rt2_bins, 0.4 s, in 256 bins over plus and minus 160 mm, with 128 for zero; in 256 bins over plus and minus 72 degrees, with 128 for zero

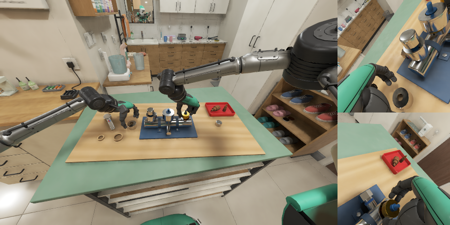R 501 -180 970, 1 -1 -100, 26 -97 1, 39, tips 16 19 124, 24 73 126, 6 73 125, -10 43 56, -22 42 51. L 544 85 928, 0 -1 -100, -81 59 -1, 64, tips 15 -7 124, 24 -86 125, 6 -86 125, -10 -41 66, -22 -39 59. Base. Head -11 36. Camera 128 -17 1332, 73 -16 -67, -19 -98 2

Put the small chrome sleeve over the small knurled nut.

0 128 129 127 128 129 210 149 127 128 128 127 128 128 128 128 128 128 127 133 129 127 132 128 128 128 128 128 128 83 128 128 128 128 128 128 128 128 128 128 128 128 128 128 128 128 128 128 128 128
